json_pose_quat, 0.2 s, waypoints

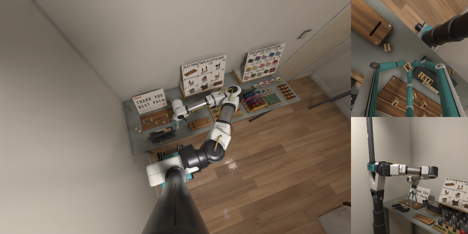R 328 -142 79, -22 5 -97, -16 98 9, 20, tips 0 -19 199, 11 6 197, -15 10 199. Base. Camera 30 -26 1140, 34 -11 -93, -31 -95 0
{"arm": {"position": [0.328, -0.142, 0.079], "rotation": [0.110, 0.082, -0.990, -0.036], "gripper": 0.020, "thumb": [0.000, -0.019, 0.199], "index": [0.011, 0.006, 0.197], "middle": [-0.015, 0.010, 0.199]}, "base": [0.000, 0.000, 0.000]}

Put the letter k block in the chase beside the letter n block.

{"arm": {"position": [0.352, -0.084, 0.080], "rotation": [0.079, -0.153, -0.982, -0.076], "gripper": 0.005, "thumb": [0.000, -0.015, 0.198], "middle": [-0.012, 0.003, 0.197]}}
